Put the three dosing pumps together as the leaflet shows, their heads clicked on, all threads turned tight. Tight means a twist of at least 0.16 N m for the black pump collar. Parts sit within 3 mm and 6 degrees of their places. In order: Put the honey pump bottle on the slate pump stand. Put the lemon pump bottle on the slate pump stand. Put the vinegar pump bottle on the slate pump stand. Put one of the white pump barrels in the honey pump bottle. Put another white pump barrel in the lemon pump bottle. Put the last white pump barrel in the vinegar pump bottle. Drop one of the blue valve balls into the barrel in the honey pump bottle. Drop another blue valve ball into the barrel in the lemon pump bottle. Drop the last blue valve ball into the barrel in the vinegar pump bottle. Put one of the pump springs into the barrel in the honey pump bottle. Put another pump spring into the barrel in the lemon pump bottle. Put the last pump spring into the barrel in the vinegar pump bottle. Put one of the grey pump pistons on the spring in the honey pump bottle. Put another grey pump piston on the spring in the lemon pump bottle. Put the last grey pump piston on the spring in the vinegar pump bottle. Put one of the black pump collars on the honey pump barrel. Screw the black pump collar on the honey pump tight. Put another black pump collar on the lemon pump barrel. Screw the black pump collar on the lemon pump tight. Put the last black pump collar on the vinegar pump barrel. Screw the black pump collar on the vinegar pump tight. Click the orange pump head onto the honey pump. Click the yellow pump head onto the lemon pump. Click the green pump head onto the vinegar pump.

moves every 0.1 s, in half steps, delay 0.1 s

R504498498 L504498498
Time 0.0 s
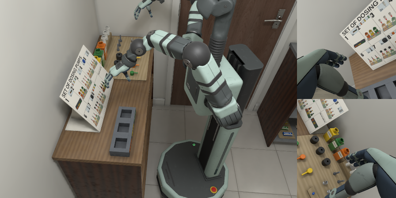C546 R492685602501600500403501476081t513490603i518589604m503590605r489590602e567640566 L464683450500600500597500524081t513510603i518411604m503411605r489410602e539618412

R504492498 L504494498
R503478497e496482502 L504480498e500484504
R503462497e498466501 L503462497e499466503
R504452498e496456500 L503452497e500458504
R504452498e496456500 L504452498e502460505
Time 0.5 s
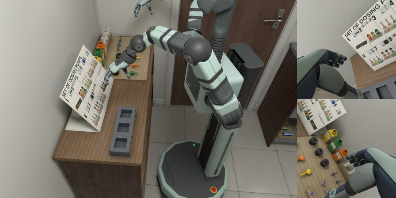C546 R492680602501600500403501476081t513490603i518589604m503590605r489590602e567636566 L464677450500600500597500524081t513510603i518411604m503411605r489410602e539615412

R502456499e496460502 L502456499e500460504
R502464499e500464504 L502464499e496462502
R502478499e501474506 L502478499e494470501
hold
R503498497
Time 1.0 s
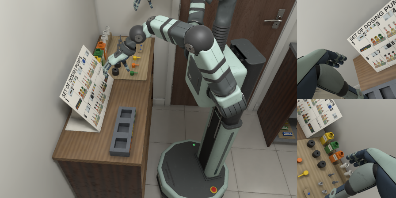C546 R492671602501600500403501476081t513490603i518589604m503590605r489590602e567625566 L464668450500600500597500524081t513510603i518411604m503411605r489410602e539604412

hold
hold
hold
B499497503
B496489512
B492479524
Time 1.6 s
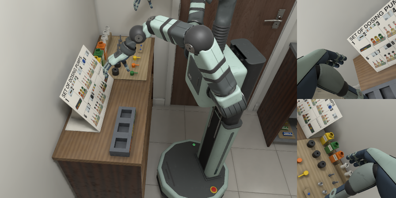C546 R492670602501600500403501476081t513490603i518589604m503590605r489590602e567625567 L464668450500600500597500524081t513510603i518411604m503411605r489410602e539604412

B489468536
B487459545
B485453551
L501500502 B484451554
B485452554
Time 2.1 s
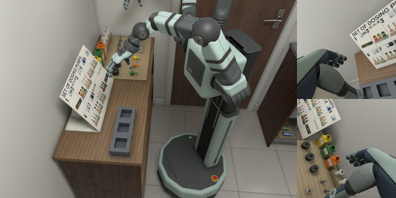C546 R474671608501600500407501462081t513490603i518589604m503590605r489590602e552625583 L468668453500600500593500538081t513510603i518411604m503411605r489410602e547604426

B486455550
B488461543
B490470534
B493481522
B497492509
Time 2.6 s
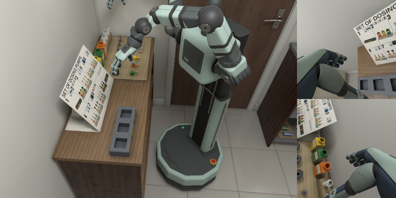C546 R450671611501600500415501447081t513490603i518589604m503590605r489590602e532625600 L471668457501600500585500553081t513510603i518411604m503411605r489410602e554604444

hold
hold
hold
hold
hold
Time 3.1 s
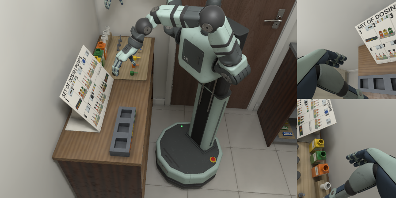C546 R448670609501600500416501445081t513490603i518589604m503590605r489590602e530625601 L472668456500600500584500555081t513510603i518411604m503411605r489410602e555604445

hold
hold
hold
hold
hold
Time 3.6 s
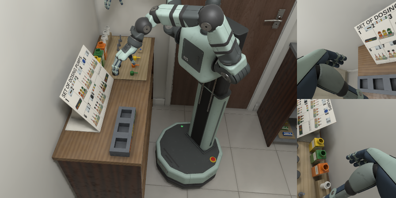C546 R448671610501600500416501445081t513490603i518589604m503590605r489590602e530625601 L471668457500600500584500555081t513510603i518411604m503411605r489410602e555604446

Rr500499500
Ri501500500m501500500r500485501
Ri502500500r501459492
Rm502500500r502447467
Rr502462457
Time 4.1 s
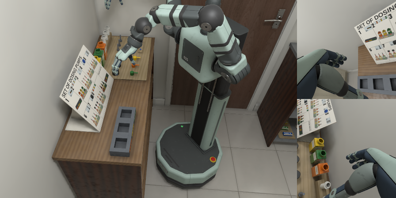C546 R448671610501600500416501445081t513490603i519589604m504590605r490573603e530625601 L471668457500600500584500555081t513510603i518411604m503411605r489410602e555604446

Rr502483465
hold
Rr500499494
R502500499t500501500i500499500m500499500r500501496
R497508497r500501497 L511498491
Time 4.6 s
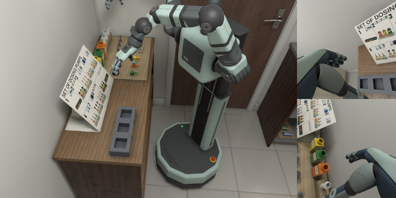C546 R448671610501600500416501445081t513489603i520589604m505590605r492533559e530625601 L471668457500600500584500555081t513510603i518411604m503411605r489410602e555604446

R488520492i500496501 L519498478
R473540488t500503501i500495501m500496500 L534502459500502500500
R458560484500498500500t500506501i500494501m500494500 L549510439500504500500
R449576479t500509501i500494500 L559514426500506500500
R446582476t500508500i500494500m500495500 L563518421500506500500
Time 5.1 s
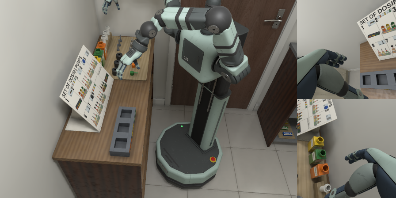C546 R441680608501600500417501445079t513493604i520583605m505586605r492534556e525630603 L478669449500600500584500554081t513510603i518411604m503411605r489410602e560601437

R446584476501500502500t500505500m500493500 L564520419500508500500
R448586477t500505500i500495500 L564522419500510500500
R451588478501498502500t500506500i500495500m500495500 L564522419500510500500
R452588480501496502500t500506500i500495500m500495500 L563524419500510500500e564526423
R460586483501496502500m500495500 L563526419500510500500e567536424
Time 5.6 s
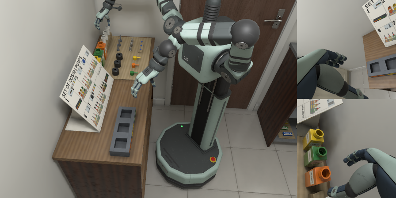C546 R426704602501600500417501444061t513503604i519575605m505577605r492534556e511643605 L495675427500600500589500546081t513510603i518411604m503411605r489410602e578603416

R467580486t500503500m500498500 L562526418500512500500e573544428
R483560490501498502500t500512500i500494500m500495500r500500498 L564526419500512500500e575562423
R497536497t500501500i500499500m500499500r500500499 L565528420498512501500e574582421
R502516499t500498500m500499500 L566530422498514501500e573594428
Rr500500501 L566532422500514500500e574604441
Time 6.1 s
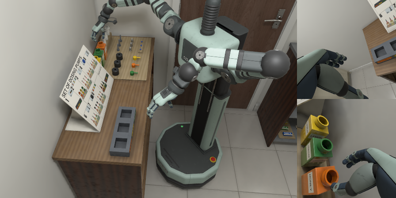C546 R418723599500600500419500442045t513513605i519569605m505571605r492534555e502653604 L512683405500600500593500536081t513510603i518411604m503411605r489410602e599619394

L567536424499512498500e572610455
L568536428499512498500e568608472
L571538433e568604485
L573542437498504501500e565604497
L577546446498500501500
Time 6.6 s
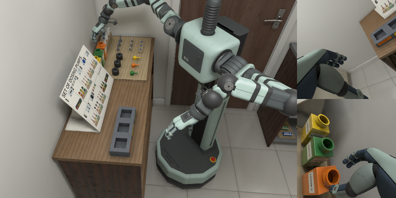C546 R418724598500600500419500442052t513507604i520571605m505572605r492534556e502654604 L531693385500600501597500525081t513510603i518411604m503411605r489410602e620649383

L580548453499494498500
L583552461499486498500e549586526
L585554469499478498500e557570540
L583552476499472498500e559558548
L571544483500472500500e550544548
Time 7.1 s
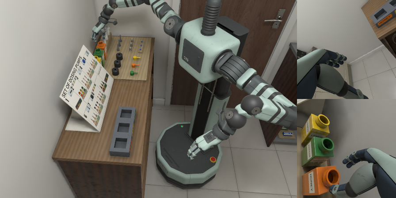C546 R418724598500600500419500442052t513507604i520571605m505572605r492534556e502654604 L552708373500600501594500534081t513510603i518411604m503411605r489410602e636675390

L548534490500478500500e539522537
L528526494500486500500e527504525
L513514499
hold
L502500499
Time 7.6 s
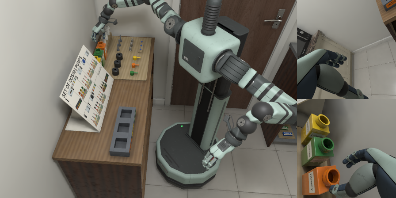C546 R418724598500600500419500442052t513507604i520571605m505572605r492534556e502654604 L564716371500600501587500549081t513510603i518411604m503411605r489410602e645681399

hold
hold
hold
R503496501
R505496502 L504500500
hold
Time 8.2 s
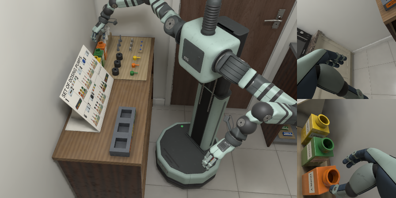C546 R418723598500600500419500442052t513507604i520571605m505572605r492534556e502654604 L564716371500600500587500549081t513510603i518411604m503411605r489410602e645681399

hold
hold
R501506497
R501516497
R501528497
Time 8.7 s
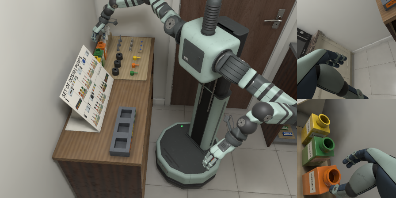C546 R418725598500600500419500442052t513507604i520571605m505572605r492534556e502654604 L564716371500600500587500549081t513510603i518411604m503411605r489410602e645682399

R502534499
R503530501
R503520501
R502508499
hold
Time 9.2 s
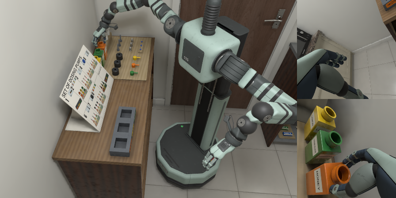C546 R418732598500600500419500442052t513507604i520571605m505572605r492534556e501657604 L564716371500600500587500549081t513510603i518411604m503411605r489410602e645682399

hold
Rt500504500i500497500m500496500
Rt500507500i500493500m500493500
Rt500510500i500490500m500490500
Rt500512500i500489500m500489500
Rt500502500i500498500m500498500
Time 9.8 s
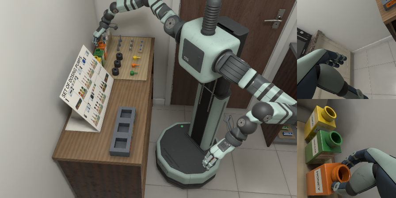C546 R418732598500600500419500442037t513514605i520563605m505564605r492534556e500657604 L564716371500600500587500549081t513510603i518411604m503411605r489410602e645682399

Rt500504499i500500499m500500499r500500499
Rt501514497i499496499m500497498r500500497
Rt502524493i499490497m500491496
R502494499t502522494
R502488499t502523493i499485497m500487496r500500498
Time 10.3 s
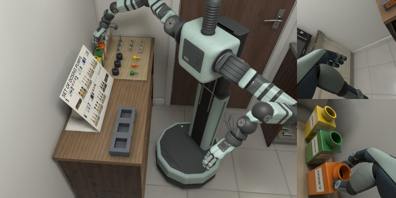C546 R418732598500600500419500442031t512519604i519562605m505561604r492534553e500657604 L564716371500600500587500549081t513510603i518411604m503411605r489410602e645682399

R503482501r500500498
R503478501m499488497r500500498
R504482500r500500498
R504488500
Rt503524493r500500498
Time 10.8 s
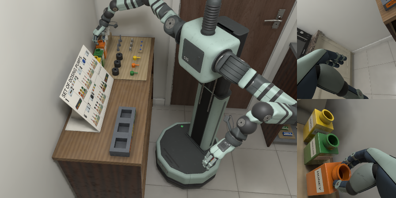C546 R418729598500600500419500442030t512518604i520561605m505560605r492534550e501656604 L564716371500600500587500549081t513510603i518411604m503411605r489410602e645682399

R502496499
hold
R502490499r500501499
R502476499
R507452501500498500500
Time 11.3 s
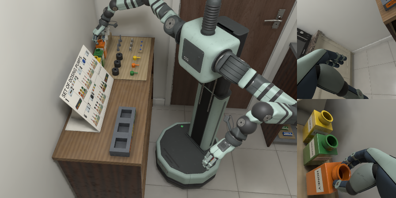C546 R418727598500600500419500442030t512518604i520561605m505560605r492535548e501656604 L564716371500600500587500549081t513510603i518411604m503411605r489410602e645682399

R512426501r499501499
R521406504500496500500
R534400502500490500500
R551410492500482500500
R566428477500476500500
